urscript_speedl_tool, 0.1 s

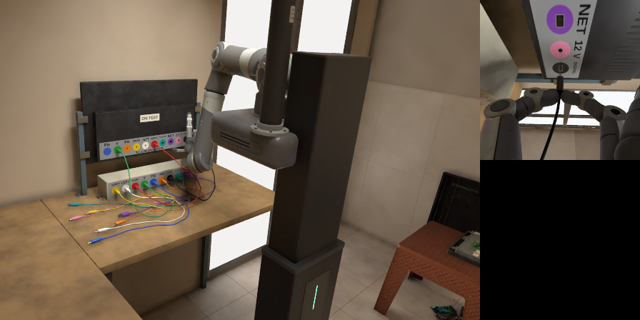R -170 493 1606, -21 3 98, 4 -100 4, 3, tips 0 -14 159, 30 124 157, 0 12 162, -30 124 157. Base. Camera 675, 3 33 94, 100 -8 0

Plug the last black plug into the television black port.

speedl(in_tool([0.000, 0.000, 0.000, -0.06, -0.03, -0.06]), a=5)
rq_move(255)
set_thumb([0.000, 0.000, 0.000])
set_index([0.000, 0.000, 0.000])
set_middle([0.000, 0.000, 0.000])
set_ring([0.000, 0.000, 0.000])
set_base([0.000, 0.000, 0.00])
